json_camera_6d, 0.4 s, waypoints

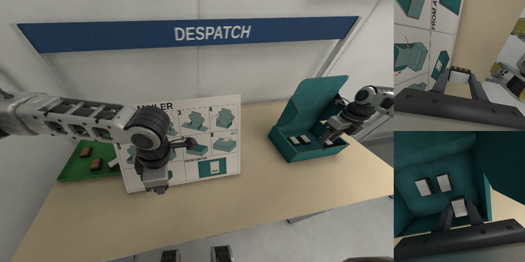R 546 39 554, 0 70 71, 98 -13 13, 33. L -103 143 374, -10 71 70, 20 70 -69, 45. Base. Head -3 46. Camera 1308, 0 -70 -72
{"right": {"position": [0.546, 0.039, 0.554], "rotation": [-0.181, -0.704, 0.687, 0.983, -0.126, 0.130], "gripper": 0.033}, "left": {"position": [-0.103, 0.143, 0.374], "rotation": [0.976, -0.069, 0.208, 0.196, 0.700, -0.686], "gripper": 0.045}, "base": [0.000, 0.000, 0.000], "head": [-0.059, 0.799]}

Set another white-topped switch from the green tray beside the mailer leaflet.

{"right": {"position": [0.546, 0.069, 0.584], "rotation": [-0.184, -0.704, 0.686, 0.983, -0.133, 0.127], "gripper": 0.020}, "left": {"position": [0.023, 0.156, 0.397], "rotation": [0.978, -0.070, 0.196, 0.188, 0.701, -0.688], "gripper": 0.032}, "base": [0.000, 0.000, 0.000], "head": [-0.058, 0.799]}
